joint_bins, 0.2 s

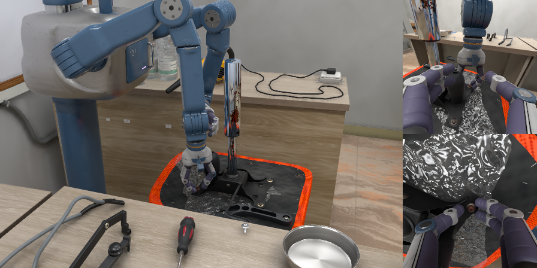R joints 122 -17 116 75 -14 88, 433 -144 660, -1 9 -100, -85 -52 -4, 18, tips 0 -18 146, 12 17 146, -12 17 147. L joints 109 -11 127 118 -94 -106, 398 -24 796, 31 -94 -14, -95 -31 0, 50, tips 0 34 145, 12 -33 147, -12 -33 147. Torso joints 610. Camera 831 -1193 1364, -31 85 -42, 94 34 -2

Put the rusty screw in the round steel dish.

127 128 127 129 128 127 36 128 128 128 128 128 128 128 128 128 128 128 128 128 128 128 101 128 128 128 128 128 128 128 128 128 128
